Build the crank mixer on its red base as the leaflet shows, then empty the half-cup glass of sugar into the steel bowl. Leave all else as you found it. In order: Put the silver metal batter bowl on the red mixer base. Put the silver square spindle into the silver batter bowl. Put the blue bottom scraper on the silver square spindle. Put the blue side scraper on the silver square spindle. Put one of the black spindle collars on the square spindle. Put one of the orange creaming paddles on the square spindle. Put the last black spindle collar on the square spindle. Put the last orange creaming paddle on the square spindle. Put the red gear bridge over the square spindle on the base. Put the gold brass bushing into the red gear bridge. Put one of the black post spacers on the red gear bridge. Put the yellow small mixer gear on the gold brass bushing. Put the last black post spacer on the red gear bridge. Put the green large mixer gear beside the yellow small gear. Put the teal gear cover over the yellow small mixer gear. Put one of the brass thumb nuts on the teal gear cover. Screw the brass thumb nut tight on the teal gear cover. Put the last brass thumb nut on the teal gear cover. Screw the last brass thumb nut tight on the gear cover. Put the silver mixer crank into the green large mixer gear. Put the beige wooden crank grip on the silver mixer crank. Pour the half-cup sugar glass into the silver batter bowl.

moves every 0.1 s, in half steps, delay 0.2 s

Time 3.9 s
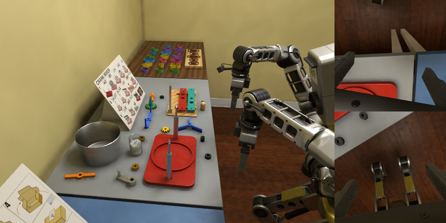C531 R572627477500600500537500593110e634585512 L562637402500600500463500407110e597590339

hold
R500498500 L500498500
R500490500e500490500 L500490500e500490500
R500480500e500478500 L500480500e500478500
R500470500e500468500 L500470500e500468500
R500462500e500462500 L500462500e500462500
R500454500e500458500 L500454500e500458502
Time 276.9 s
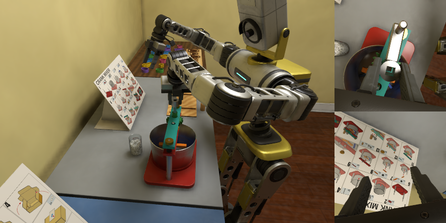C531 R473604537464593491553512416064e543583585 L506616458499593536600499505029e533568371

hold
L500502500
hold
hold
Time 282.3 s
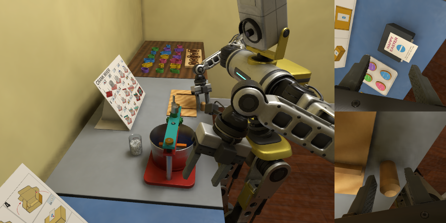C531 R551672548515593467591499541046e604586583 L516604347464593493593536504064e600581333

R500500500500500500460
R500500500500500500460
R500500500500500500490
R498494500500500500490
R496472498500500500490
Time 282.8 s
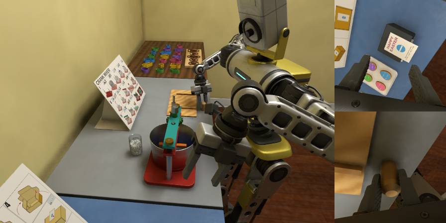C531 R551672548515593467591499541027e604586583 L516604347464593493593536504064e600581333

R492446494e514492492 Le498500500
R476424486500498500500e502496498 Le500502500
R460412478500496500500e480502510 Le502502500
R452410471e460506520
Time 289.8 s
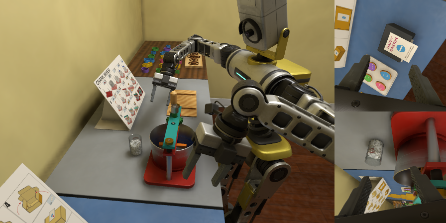C531 R487634486472572436596524486064e539590583 L516604347464593493593536504064e600581333

R468554480470522504500
R470548474472520502500
R474544468472518502500
R478538464472516502500
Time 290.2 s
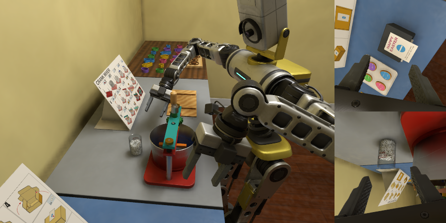C531 R480646483459556428591521464064e537596582 L516604347464593493593536504064e600581333

R480536464472514500500
R480532462472514500500
R480532462472514500500
R480532466474514500500
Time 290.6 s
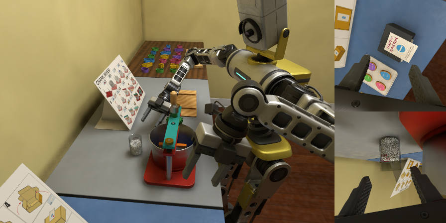C531 R476655475451541423586512451064e537614576 L516604347464593493593536504064e600581333

R484528472476512500500
R488520480482508500500
R494510490
hold
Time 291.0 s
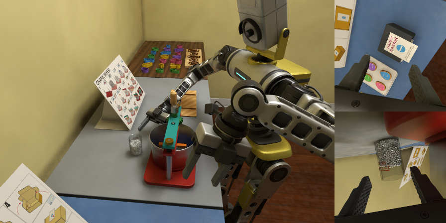C531 R472661468444526421581501442064e544632568 L516604347464593493593536504064e600581333

hold
R490502482500500502520
R478506464
R467512452e475528454
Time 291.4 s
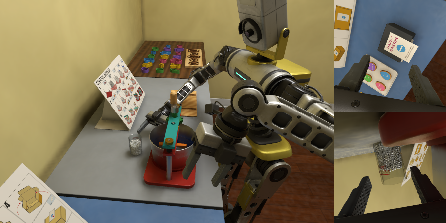C531 R471662467443525422581500441064e543634566 L516604347464593493593536504064e600581333

R463514450e473530446
R469514456e475524452
R474510466e480516462
R480508474
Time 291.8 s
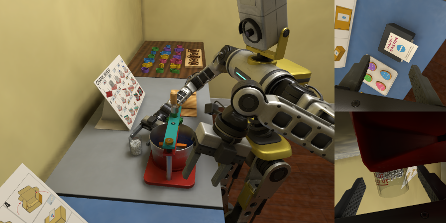C531 R464664456443524421581500442084e537640556 L516604347464593493593536504064e600581333

R486506480
R492504488
hold
hold
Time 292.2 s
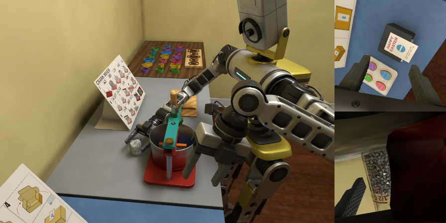C531 R461666451443524421581500441084e535641551 L516604347464593493593536504064e600581333

hold
R500500502500500500460
R500500502500500500460
R500498500500500500460
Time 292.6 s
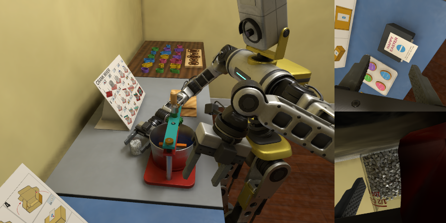C531 R460666451443524421581500441078e535641551 L516604347464593493593536504064e600581333

R500500500500500500460
R500498500500500500490
R500498500500500500490
R500490498500496502490
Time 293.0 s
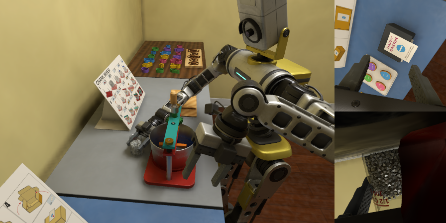C531 R460666451443524421581500441054e535641551 L516604347464593493593536504064e600581333

R500472498502490506500
R504460496504482508500
R508460494506476510500
R508462492506472512500
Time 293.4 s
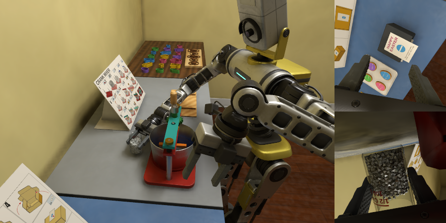C531 R461662450447524419584503446054e532638553 L516604347464593493593536504064e600581333

R508464492506472512500e426388511
R506464496506474512500
R508462496506472514500
R512458492506468514500
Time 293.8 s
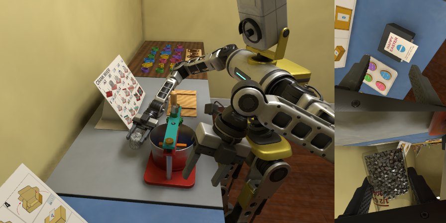C531 R463653448463523410593514466054e514613557 L516604347464593493593536504064e600581333

R512454490504464516500
R512454490504464516500
R516456488504464516500
R518458484502466518500
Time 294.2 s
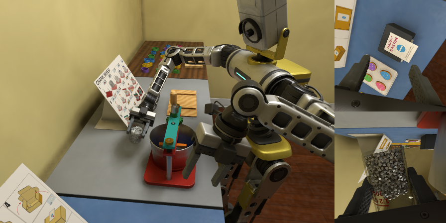C531 R465644447485523404596526491054e506593552 L516604347464593493593536504064e600581333

R520460482500466518500
R522464478498464516500
R526474472496464516500
R530486466496466516500
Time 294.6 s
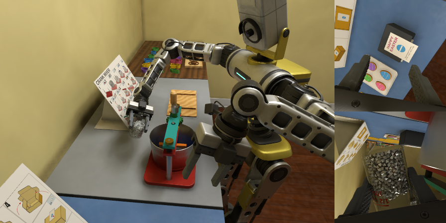C531 R469637444504523403592536513054e503585547 L516604347464593493593536504064e600581333

R532494464494466516500
R534498464494466516500
R530500470494470514500
R524498476494476512500
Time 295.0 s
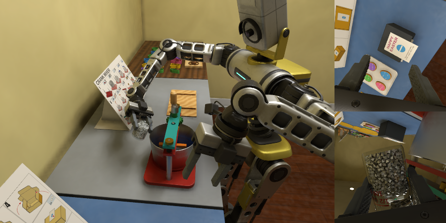C531 R476634437527521406581548535054e500584537 L516604347464593493593536504064e600581333

R516500484496484508500
hold
hold
hold
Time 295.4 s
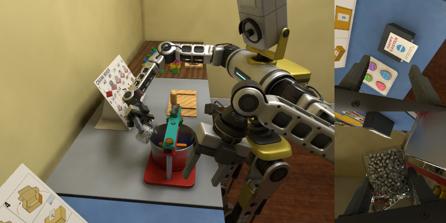C531 R481634432541521411571555545054e498585529 L516604347464593493593536504064e600581333

R500498500
hold
R500498500498500502500
R496500496492500508500
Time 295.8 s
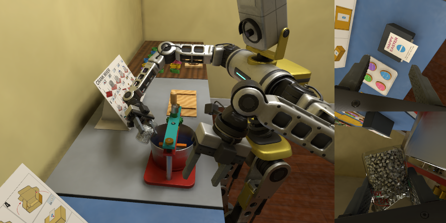C531 R481634432540521411571555545054e498585529 L516604347464593493593536504064e600581333

R494500494488500518500
R494498494484500526500e498502498
R496498498482500530500
R498498498480500530500
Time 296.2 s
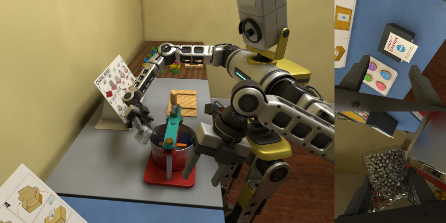C531 R479634431538518409563566540054e498587529 L516604347464593493593536504064e600581333

R498498500480500530500e502512508
R500498500482500528500
R502498500486500526500e500504504
R502498500488500522500
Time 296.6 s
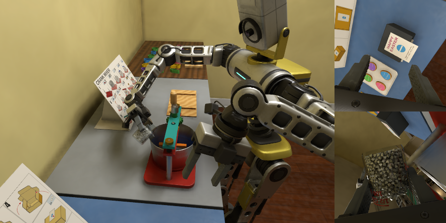C531 R479634431535512407547584529054e498589531 L516604347464593493593536504064e600581333

R500496502486500522500
R502496502486500522500
R502498502486500522500e500502500
R504496500486500522500
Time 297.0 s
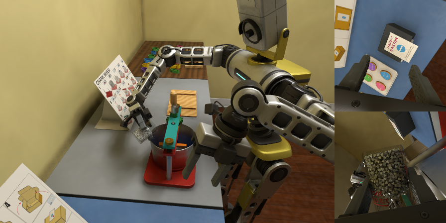C531 R479633431533509406531593519054e499591533 L516604347464593493593536504064e600582333

R504496500488500522500
R504498504488500520500
R504496504486500520500
R504496502486500522500
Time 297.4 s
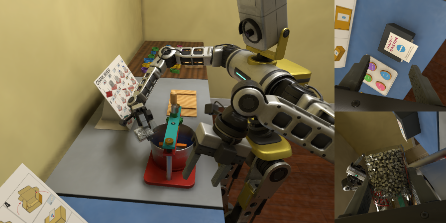C531 R480633432532504405516598510054e499592534 L516604347464593493593536504064e600581333

R504496502486500522500
R506496504488500522500e498500498
R506496504488500522500
R506494502486500522500
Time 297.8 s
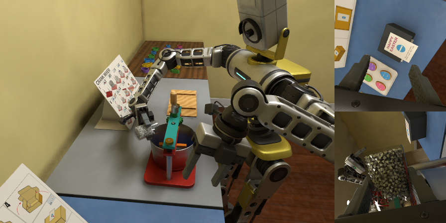C531 R481632432531500405500600500054e499595535 L516604347464593493593536504064e600581333

R506498504486500522500e500510500
R508498506486500524500
R508494504484500528500
R510496506482500530500e500506500
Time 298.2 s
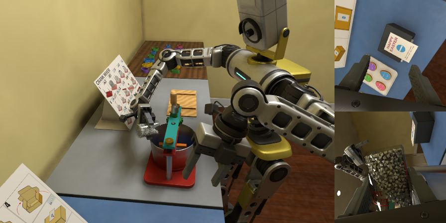C531 R482632433532495405483598489054e500596536 L516604347464593493593536504064e600581333

R510496506480500530500
R512494506482500530500
R512496508482500528500
R512496508482500530500e502508502
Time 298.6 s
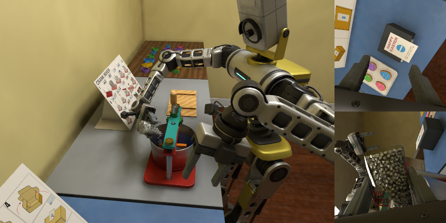C531 R485631434533489406461589476054e500598537 L516604347464593493593536504064e600582333

R510498506482500528500e500500496
R508496502488498518500e498496494
hold
hold
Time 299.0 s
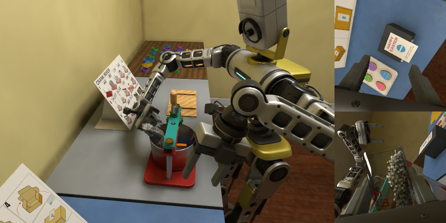C531 R487630436536484408446577465054e500599536 L516604347464593493593536504064e600581333

hold
hold
hold
hold
